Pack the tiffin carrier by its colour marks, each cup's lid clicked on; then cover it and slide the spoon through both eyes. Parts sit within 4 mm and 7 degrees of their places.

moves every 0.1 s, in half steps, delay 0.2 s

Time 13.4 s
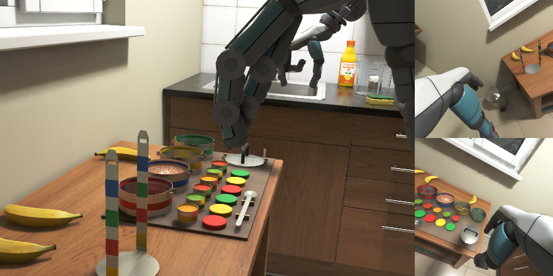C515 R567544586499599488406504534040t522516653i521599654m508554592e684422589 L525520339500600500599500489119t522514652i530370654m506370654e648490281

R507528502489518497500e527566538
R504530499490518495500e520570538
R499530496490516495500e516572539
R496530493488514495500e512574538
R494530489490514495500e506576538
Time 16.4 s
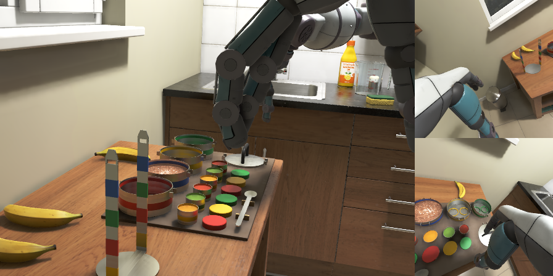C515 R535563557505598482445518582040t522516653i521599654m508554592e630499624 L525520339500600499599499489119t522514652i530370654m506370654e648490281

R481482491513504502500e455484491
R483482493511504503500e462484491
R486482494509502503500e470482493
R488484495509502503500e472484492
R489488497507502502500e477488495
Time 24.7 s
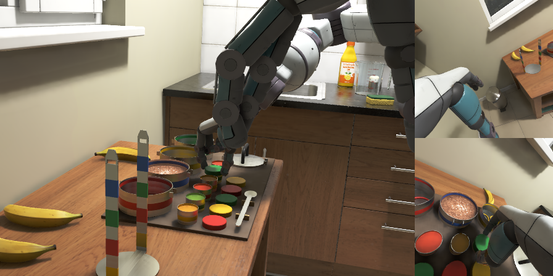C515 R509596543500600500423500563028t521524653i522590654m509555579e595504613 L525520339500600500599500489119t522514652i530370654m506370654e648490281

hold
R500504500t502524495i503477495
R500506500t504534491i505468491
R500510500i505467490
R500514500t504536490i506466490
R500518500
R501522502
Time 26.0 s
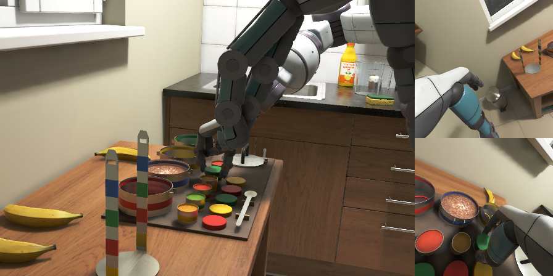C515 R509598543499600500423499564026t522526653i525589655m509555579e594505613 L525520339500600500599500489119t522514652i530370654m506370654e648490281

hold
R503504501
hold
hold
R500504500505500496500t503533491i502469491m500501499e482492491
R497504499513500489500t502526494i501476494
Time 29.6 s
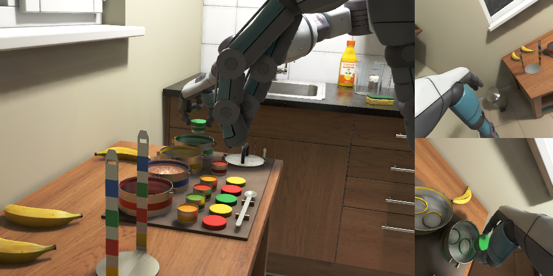C515 R496581603508594533403499524027t520525653i523589655m509555579e619496622 L525520339500600500599500489119t522514652i530370654m506370654e648490281

hold
R500500500500500500500
hold
hold
hold
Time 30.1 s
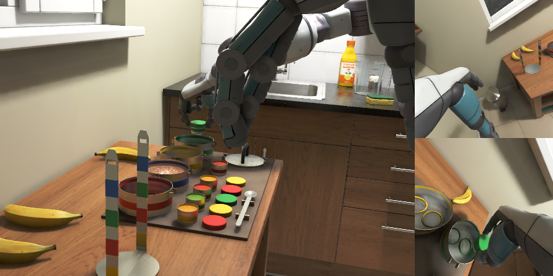C515 R496581603507594532403499524027t520525653i523589655m509555579e620496622 L525520339500600500599500489119t522514652i530370654m506370654e648490281

hold
R499502498
R499506496
R497514497
R497524497
R497536497
R499542496
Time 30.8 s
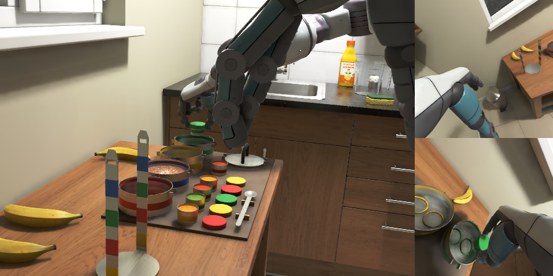C515 R496584603507594532403499524027t520525653i523589655m509555579e618497621 L525520339500600500599500489119t522514652i530370654m506370654e648490281

R499542498
R500534500e486502496
R502526499
R500516500
R500510500
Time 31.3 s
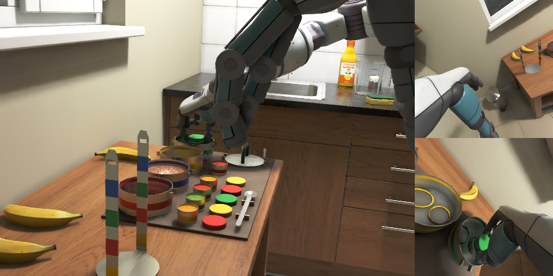C515 R495593602508594532403499524027t520525653i523589655m509555579e615498621 L525520339500600500599500489119t522514652i530370654m506370654e648490281

R499504498
hold
hold
R500500500
hold
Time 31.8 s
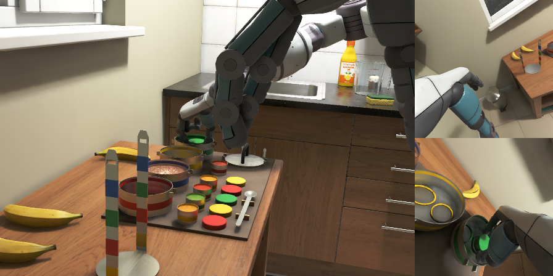C515 R495596602507594532403499524027t520525653i523589655m509555579e614499620 L525520339500600500599500489119t522514652i530370654m506370654e648490281

hold
Rt501510499i501491499
R499498498t500501500i500499500
R499496496t500499500i500501500
R498496492
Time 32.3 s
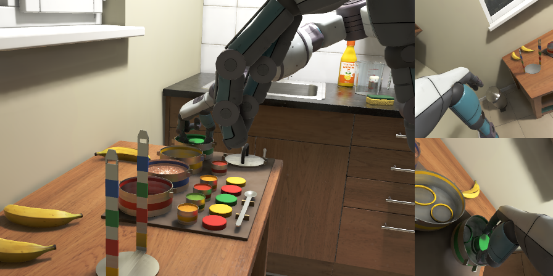C515 R495596602507594532403499524028t520524653i523590655m509555579e614499620 L525520339500600500599500489119t522514652i530370654m506370654e648490281

R498494486t500499500i500500499
R496488482i500501500
R495478485t500498500
R496468489t501499500m500499503
R498470494t501500500i499501500m500499507
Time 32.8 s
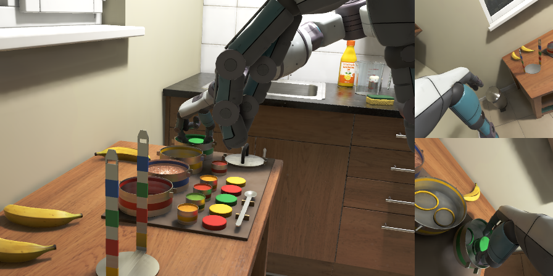C515 R495594599507594532403499524030t520523653i523592655m509555579e613499620 L525520339500600500599499489119t522514652i530370654m506370654e648490281

R499480498m500500507
R499490498m500500508
Rm500500507
R500500500
hold
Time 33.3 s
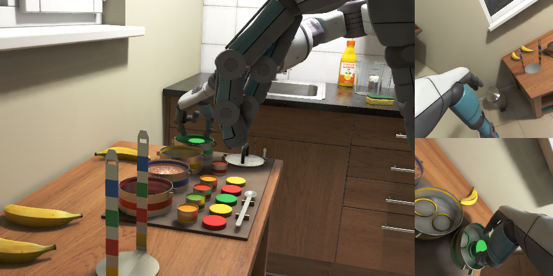C515 R494588598507594532403499524031t521522653i522593655m509554590e614497620 L525520339500600500599500489119t522514652i530370654m506370654e648490281

R502500499m500500501
R504498492498502501500
R509494482496502501500
R523492459494506502500e509494503
R534490435490508503500t501499500i500501500e507494502
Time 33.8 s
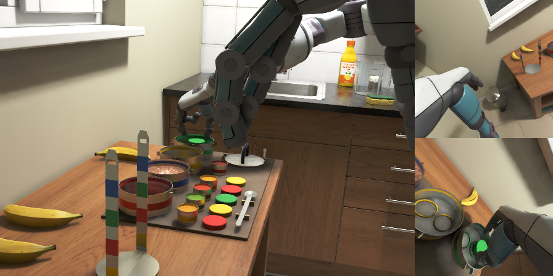C515 R495588596507595531403499525031t521522653i522593655m509554592e614497620 L525520339500600500599500489119t522514652i530370654m506370654e648490281

R544492415487512504500t501496500i500504500e507500502
R553496402482514504500e504506501
R555496395482514504500e501500502
R557496394483514505500t500499500e493502498
R557498394483514505500e489504497
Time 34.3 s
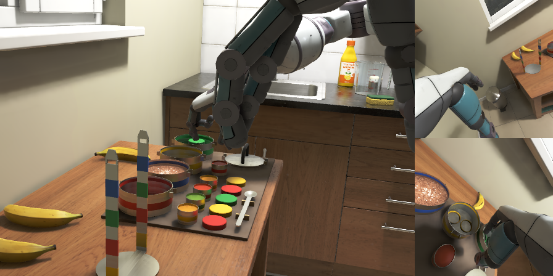C515 R508586572505598518407499536036t521519653i522597655m509554593e616497621 L525520339500600500599499489119t522514652i530370654m506370654e648490281

R555498395481514506500e481506493
R550500405483512505500e477504493
R542504420487510504500
R529506445490508503500
R517508467494504502500
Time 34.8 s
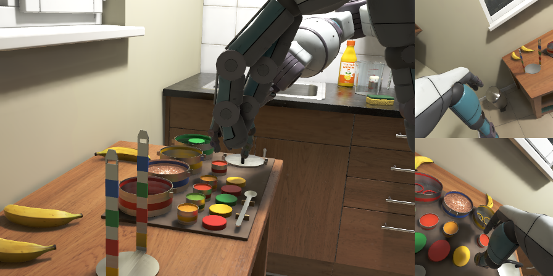C515 R520585546501600504411499546037t522518653i522597655m509554593e613498620 L525520339501600500599499489119t522514652i530370654m506370654e648490281

R508510487
R503506495
hold
hold
hold
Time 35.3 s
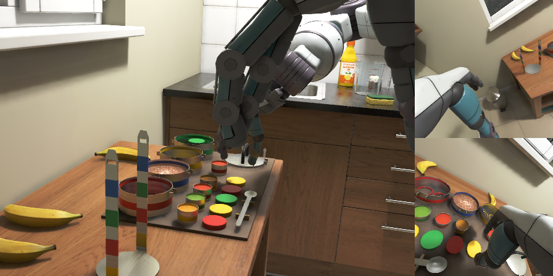C515 R524587540499600500413499549037t522518653i522597655m509554593e609500619 L525520339500600500599500489119t522514652i530370654m506370654e648490281

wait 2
R500506500
R500512500
R500524500
R502536499
R503546501
R501550502e486512494
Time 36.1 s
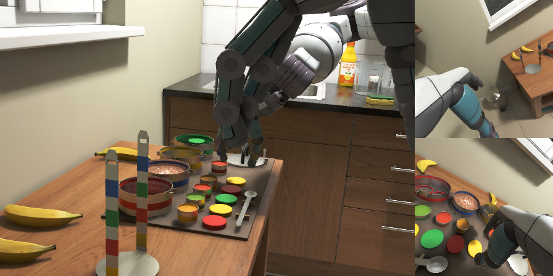C515 R524590540499600500413499548037t522518653i522597655m509554593e608501618 L525520339500600500599500489119t522514652i530370654m506370654e648490281

R500544500
R499534498
R500520500
R500508500t500502500i500498500
Rt500506500i500495500
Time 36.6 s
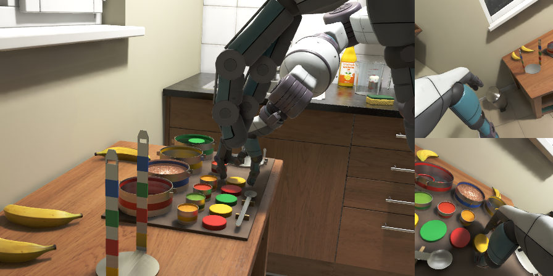C515 R524602540499600500413499548037t521518653i522597655m509554593e605505617 L525520339500600500599499489119t522514652i530370654m506370654e648490281

Rt500509500i500491500
Rt500507500i500493500
Rt501507499i501494499m500500499
R501506502t501513498i502488498m500500496
Rt501518497i502484497
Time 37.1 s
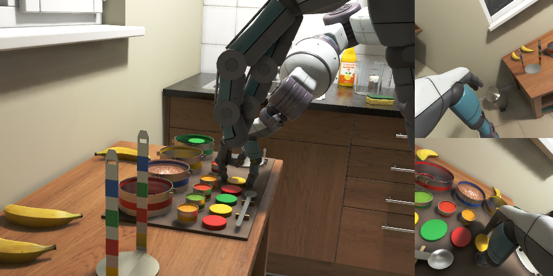C515 R524602540499600500413499549031t521522654i522593655m509554593e605505617 L525520339500600500599500489119t522514652i530370654m506370654e648490281

Ri502486498m500500496
Rm500500496
Rm500500496
Rt501517497i502486497m500500496
R498504501m500500496
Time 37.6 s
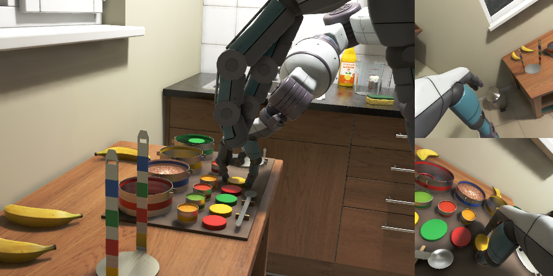C515 R524602540499600500413499549028t521524653i522589654m509554586e605505617 L525520339500600500599500489119t522514652i530370654m506370654e648490281

R496496499500502500500
R490484495500506500500m500500496
R476464484500512500500
R464446473500518500500e444478476
R451436463502526499500m500501499e419474463
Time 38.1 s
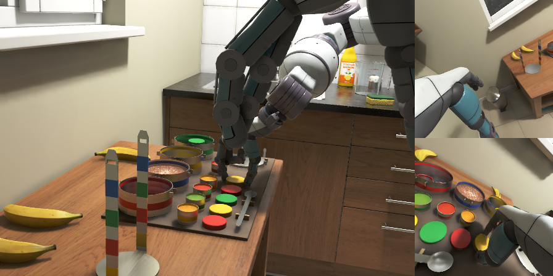C515 R523601540499600500414499550027t521524653i522590654m509554581e604505617 L525520339500600500599499489119t522514652i530370654m506370654e648490281

R440438456502532499500e405476452
R442450457502530499500e411482450
R453464464502526499500e424486453
R470482478500518500500
R484492488500510500500
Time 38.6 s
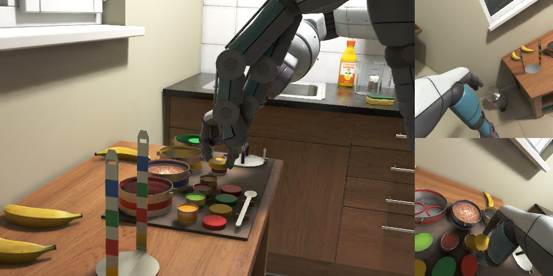C515 R509585529499600500430499571028t521524653i522590654m509555579e581499605 L524520339501600500599499489119t522514652i530370654m506370654e648490281

R495500497
R498504501
hold
hold
hold
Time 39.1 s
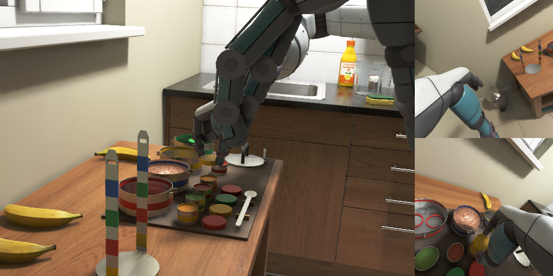C515 R505584527500600500435499576028t521524653i522590654m509555579e577499602 L525520339500600500599500489119t522514652i530370654m506370654e648490281

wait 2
R500504500
R499512498
R499524498
R499534498
R500538500e494516495
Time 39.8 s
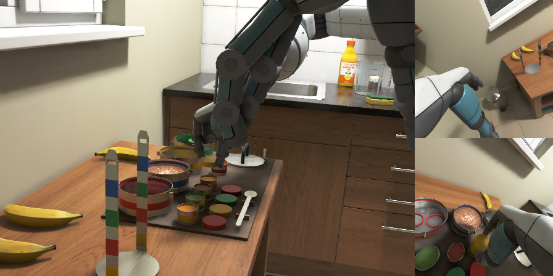C515 R505586527500600500435499576028t521524653i522590654m509555579e577501602 L525520339500600500599500489119t522514652i530370654m506370654e648490281

R502538499e494514495
R500532500t502517497e494510495
R500522500
R500512500
hold
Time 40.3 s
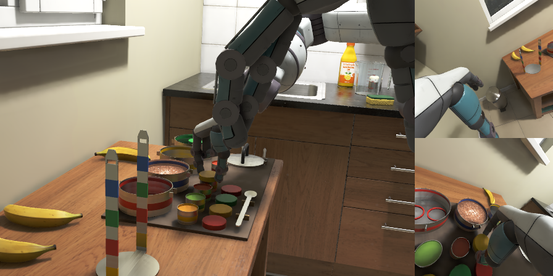C515 R505594527500600500435499576028t521524653i522590654m509555579e575504601 L525520339500600500599500489119t522514652i530370654m506370654e648490281

R501512502
hold
hold
hold
R501502502
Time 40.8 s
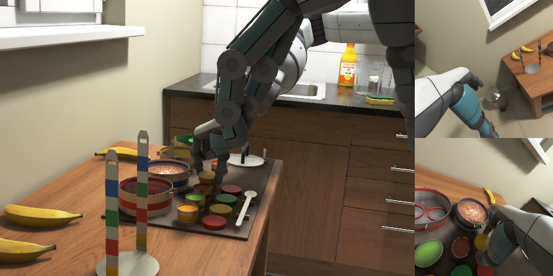C515 R505595527499600501435499576028t521524653i522589654m509555579e575504601 L525520339500600500599500489119t522514652i530370654m506370654e648490281

R501496502
R499492503
R499490503
R498498501
R500510500
